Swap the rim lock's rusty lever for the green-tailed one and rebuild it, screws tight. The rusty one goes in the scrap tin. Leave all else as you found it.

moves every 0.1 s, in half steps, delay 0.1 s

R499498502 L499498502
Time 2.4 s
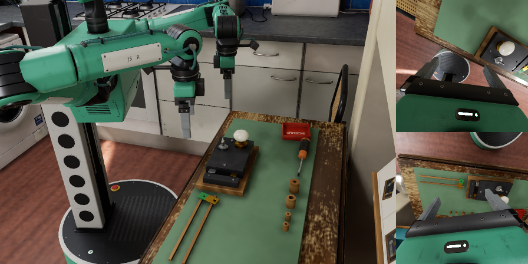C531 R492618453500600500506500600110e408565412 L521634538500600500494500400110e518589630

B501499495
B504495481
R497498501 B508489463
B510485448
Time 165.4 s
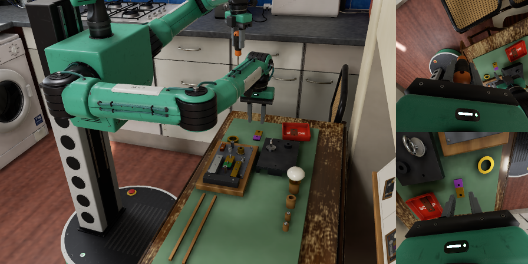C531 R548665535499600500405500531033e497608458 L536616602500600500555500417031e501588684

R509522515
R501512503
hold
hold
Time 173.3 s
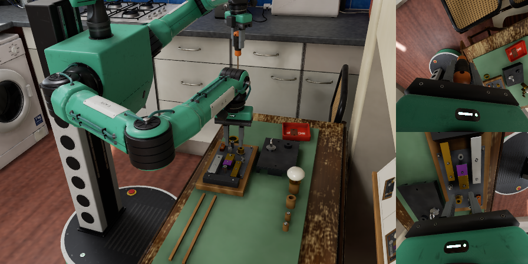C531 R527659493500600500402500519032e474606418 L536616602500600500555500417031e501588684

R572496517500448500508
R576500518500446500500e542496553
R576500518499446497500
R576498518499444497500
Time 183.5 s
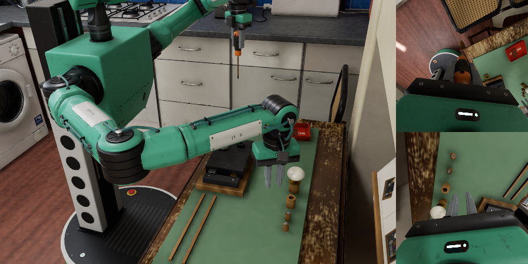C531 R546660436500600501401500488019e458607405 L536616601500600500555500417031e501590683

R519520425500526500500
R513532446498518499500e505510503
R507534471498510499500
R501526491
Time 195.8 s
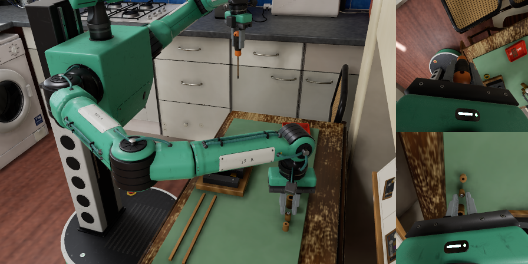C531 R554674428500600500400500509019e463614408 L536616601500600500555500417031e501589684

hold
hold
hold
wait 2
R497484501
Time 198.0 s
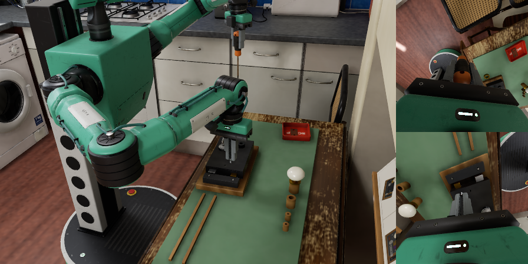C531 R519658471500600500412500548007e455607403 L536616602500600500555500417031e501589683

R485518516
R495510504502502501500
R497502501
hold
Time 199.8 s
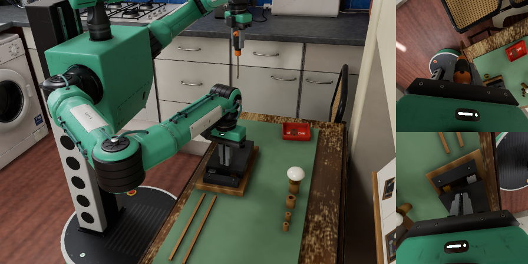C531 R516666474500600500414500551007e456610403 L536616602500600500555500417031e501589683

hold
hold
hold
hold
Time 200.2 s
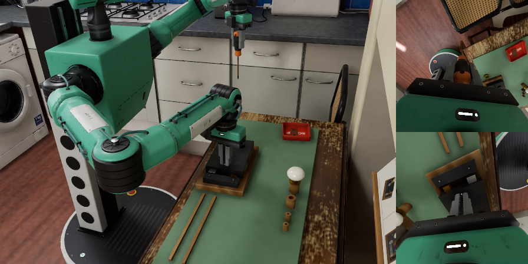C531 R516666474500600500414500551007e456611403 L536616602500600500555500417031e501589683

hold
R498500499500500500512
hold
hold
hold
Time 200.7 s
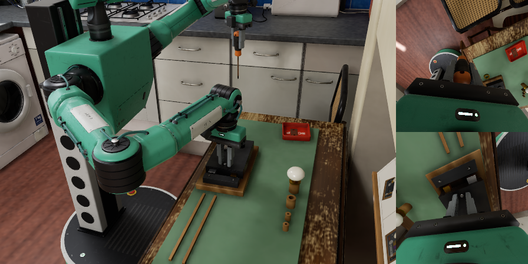C531 R516666474500600500414500551019e456611403 L536616602500600500555500417031e501589683

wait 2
R498490499
R498480499
R496464495
R494452487
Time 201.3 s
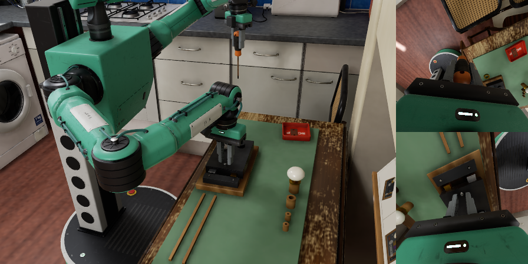C531 R516662474500600500414500551019e456609403 L536616601500600500555500417031e501589683

R487448468498496499500 L497498498
R478448448498494499500 L495498492
R469452429500492500500 L493496474
R467454418500492500500 L491496451
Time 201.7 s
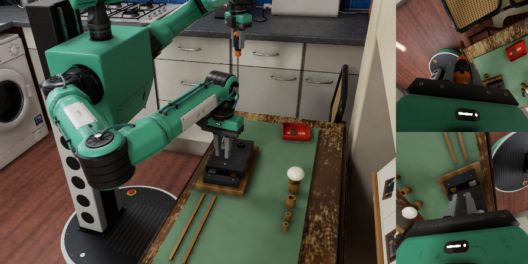C531 R513653466500600500412500548019e451606400 L536616601500600500555500417031e501589683

R467456413500490500500e428480468 L489496424
R467456413500490500500 L486498406
R467454413500490500500 L483498399e553450432
R466456415500492500500 L484496398e551448423
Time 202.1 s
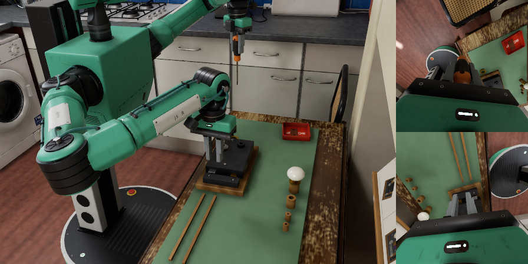C531 R506643448500600500409500542019e435603393 L534616584500600500555500417031e510583674

R465456416500492500500 L484496398e550452418
R465458416499490502500 L484498398e547458411
R470456420497490501500 L483498399
R472460428498492499500 L485498400
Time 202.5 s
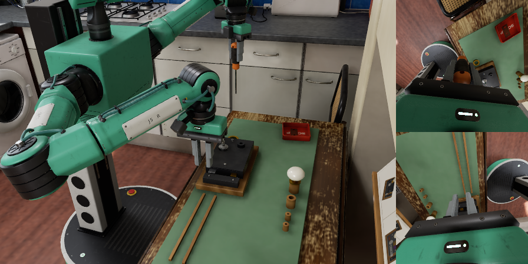C531 R499634429500600500406500535019e420601389 L530616562500600501555500417031e520572657

R479470447 L485498400
R485482467500496500500 L486498399e528470399
R492490486 L486498399
L485498400
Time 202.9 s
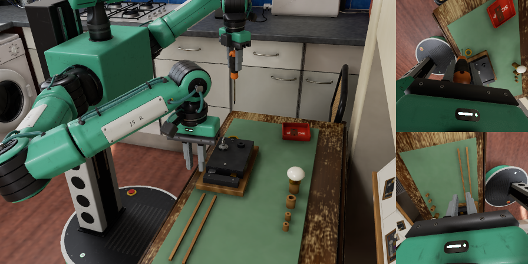C531 R496629419500600501405500531019e412601388 L527616537500600501555500417031e528564631

L483498399
L484498402e509486399
L486504410e504490408
L488514421e505498418
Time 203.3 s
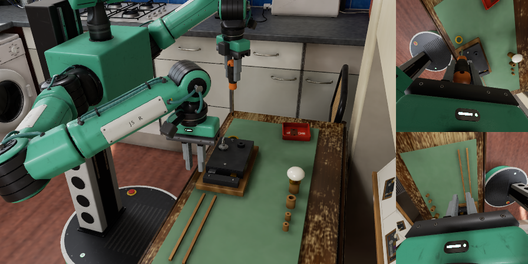C531 R496629419500600500405500531019e412601388 L524616518500600501555500417031e530561614

L493530448
L495542473
L498540492
L500528500
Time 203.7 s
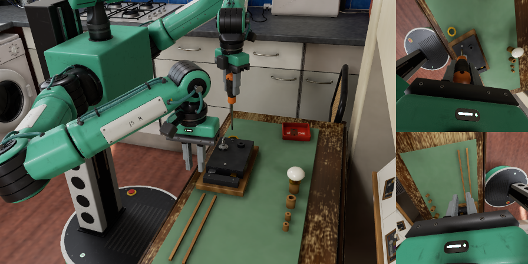C531 R496629419500600500405500531019e412601388 L523625508500600500555500417031e532563601

L498512503
hold
hold
hold
hold
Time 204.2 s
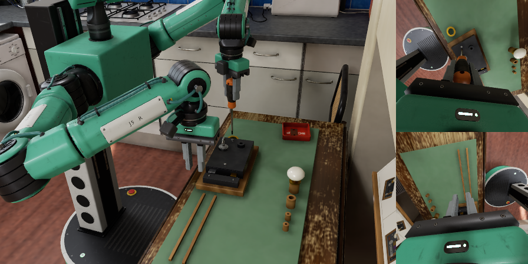C531 R496629419500600500405500531019e412601388 L523626508500600500555500417031e533564601

hold
R500498504 L501498506
hold
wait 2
L498512503
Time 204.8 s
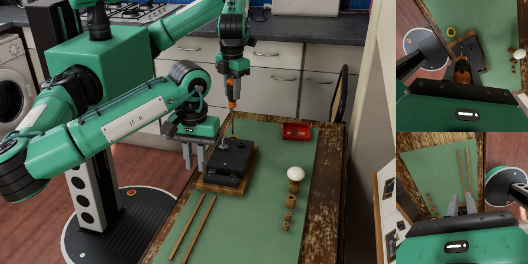C531 R496629419500600500405500531019e412601388 L523626508500600500555500417031e533564601

L498522506500498500500
L498522506
L500516504
L499514502500504500500
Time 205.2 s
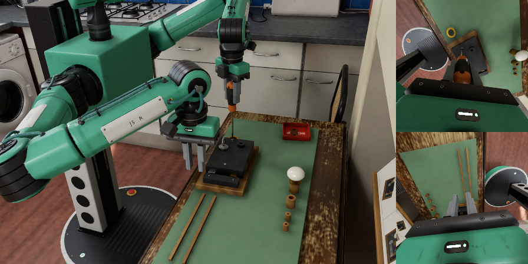C531 R496629419500600500405500531019e412601388 L523631509500600500556500417031e534566601

L499510502500514500500
L499506502500554500500e507516497
L500504504500596500500
L501504503500616500500
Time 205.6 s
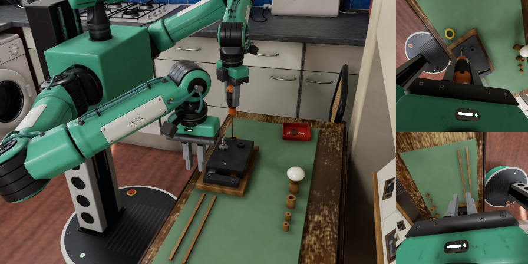C531 R496629419500600500405500531019e412601388 L523632509500600500540500409031e534568601

L501504503500620500500e515538495
L501504503500622500500
L499504502501622498500e513534494
L499504502501622498500
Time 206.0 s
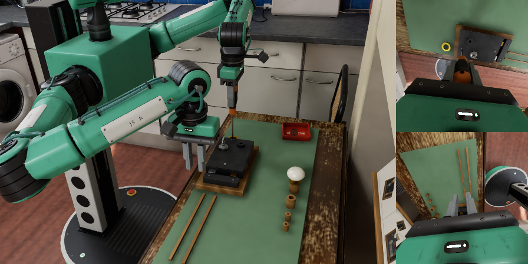C531 R496629419500600500405500531019e412601388 L523632509500600500447500415031e538577601

L499504502501622498500e510532495
L501506503500622500500
L501506503500620500500e508528495
L499506502500622500500
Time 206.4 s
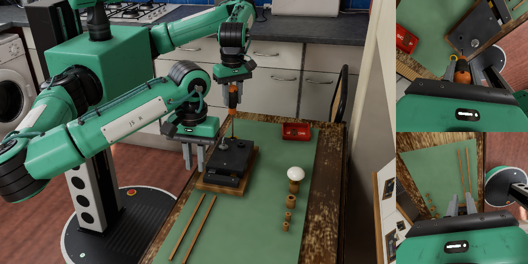C531 R496629419500600500405500531019e412601388 L523632508500600500401500488031e540583600

L499506502500622500500
L499506502500622500500e507530493
L499506502500622500500
L499506502498620499500e505524496
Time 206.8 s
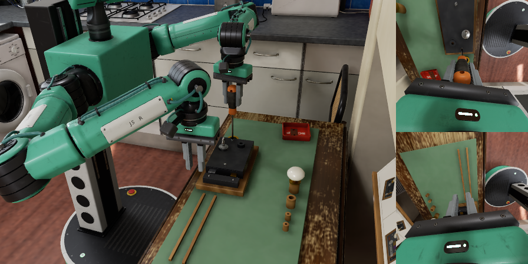C531 R496629419500600500405500531019e412601388 L523632508499600501421499562031e541587599

L498506503498622499500
L499506502498622499500
L499506502500622500500e505524496
L501506503500622500500
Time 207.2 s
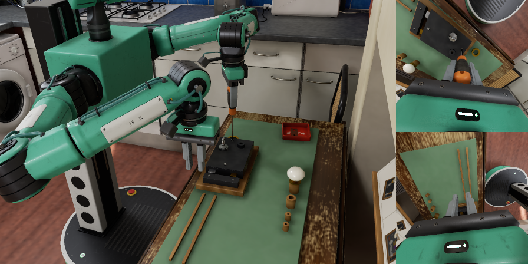C531 R496629419500600500405500531019e412601388 L523632508500600500509500600031e542592598

L501506503500622500500
L501506503500622500500e503524495
L501506503500614500500
L500506504498572499500
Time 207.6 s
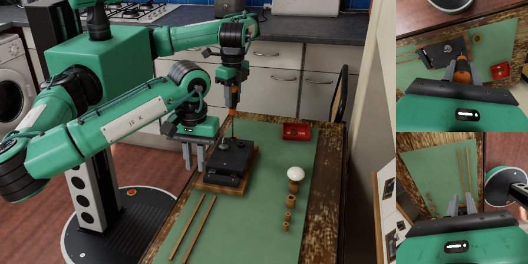C531 R496629419500600500405500531019e412601388 L523632508499600500583500556031e542596597

L498506503498528499500
hold
hold
L499496502e497484501
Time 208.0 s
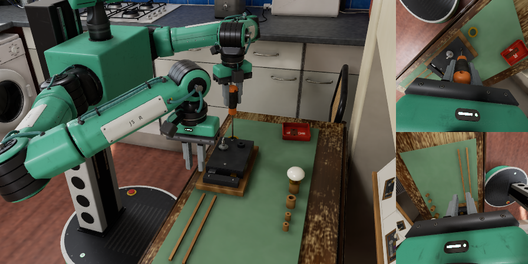C531 R496629419500600500405500531019e412601388 L523632508500600500593500537031e543597597

L499488502500492500500e495466504
L499486502500450500500e493456507
L498492503500406500500e494464506
L498496503500384500500e495476504
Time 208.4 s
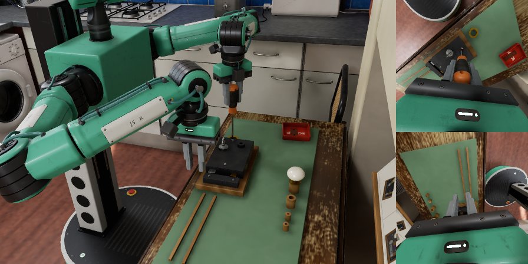C531 R496629419500600500405500531019e412601388 L523631508500600500581500558031e541589599

L501498503500378500500
L499498502500378500500e494478501
L499498502500378500500
L498496503500378500500e493474503
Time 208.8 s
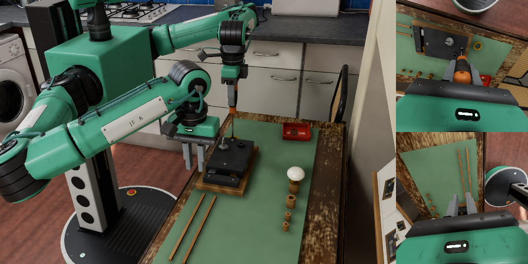C531 R496629419500600500405500531019e412601388 L523631508500600500517500599031e541586599

L499498502500380500500
L499498502500378500500e492472502
L499498502500378500500
L498496503500378500500
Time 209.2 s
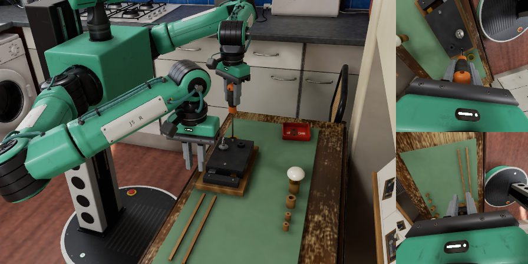C531 R496629419500600500405500531019e412601388 L523631508500600500434500575031e539580600

L498498503499378502500
L500498504499380502500
L501498503500378500500
L499498502500378500500e489470498
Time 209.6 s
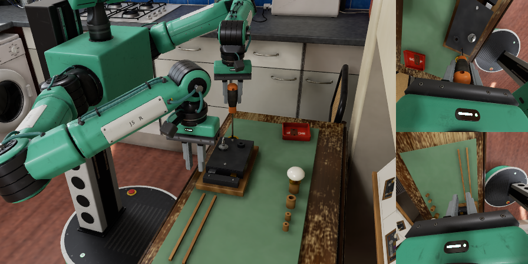C531 R496629419500600500405500531019e412601388 L523631508500600500400500495031e538576601

L498498503500380500500
L498496503500378500500e486466500
L498498503499378502500
L498496503499378502500e482466498
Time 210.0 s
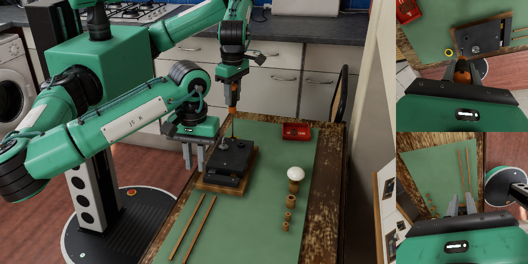C531 R496629419500600500405500531019e412601388 L523631508500600501442500419031e535569601

L498498503500378500500
L499498502500380500500e480462494
L499498502500388500500
L498504503500432500500
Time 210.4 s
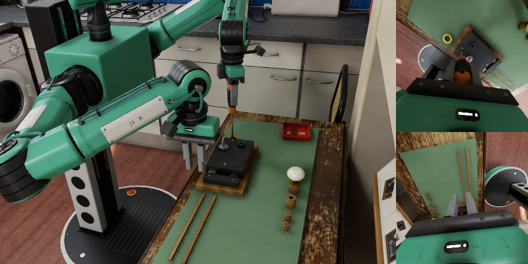C531 R496629419500600500405500531019e412601388 L523631509499600500527501404031e531561601

L498510503498486499500
L501510503498550499500
L499506502500596500500e520536498
L499504502500616500500
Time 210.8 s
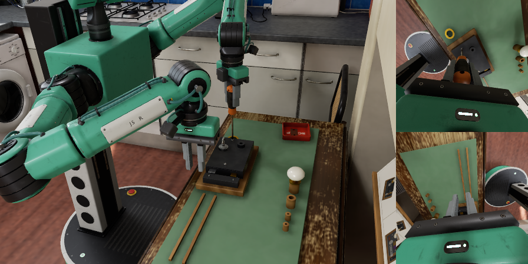C531 R496629419500600500405500531019e412601388 L523633509500600500541500409031e531561601

L499504502500622500500e520540498
L501504503500622500500
L499506502500622500500
L499506502500622500500e517540499
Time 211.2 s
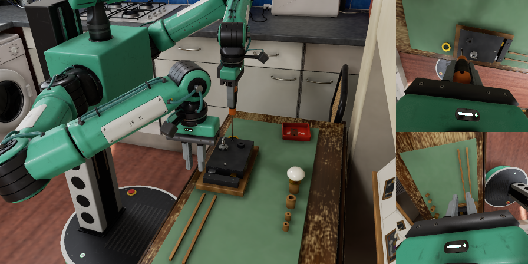C531 R496629419500600500405500531019e412601388 L523633508500600500457500410031e534568601

L501506503498622499500
L501506503498622499500e514536500
L501506503500624500500
L499506502500624500500e512534496
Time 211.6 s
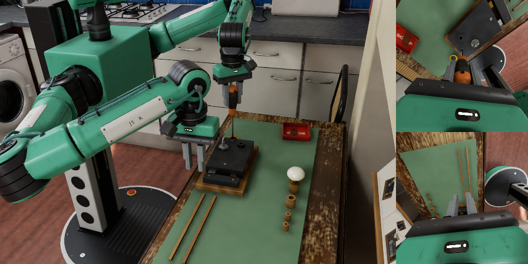C531 R496629419500600500405500531019e412601388 L523633508500600500401500488031e538577601

L499506502498622499500e507522497
L499506502498622499500e504514498
L499506502498620499500
L499506502500620500500
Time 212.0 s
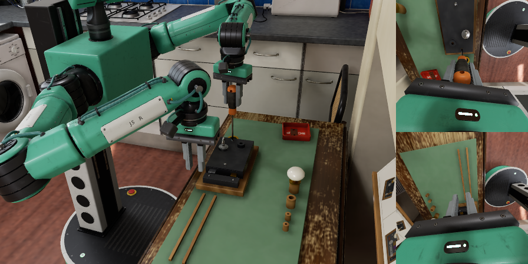C531 R496629419500600500405500531019e412601388 L523633508500600500428500570031e539581600

L499506502500624500500e509532496
L499506502498622499500
L498506503498622499500e507528497
L501506503500622500500
